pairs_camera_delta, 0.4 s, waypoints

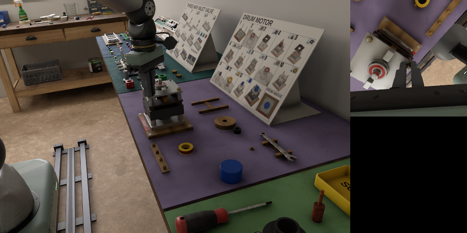R -72 -71 815, 7 89 46, -49 43 -76, 9. Camera 442, -7 -89 -46

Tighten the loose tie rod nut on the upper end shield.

position x=+0 y=+0 z=+0 rotation rx=+3.7 ry=+46.9 rz=+24.4 grip=-9
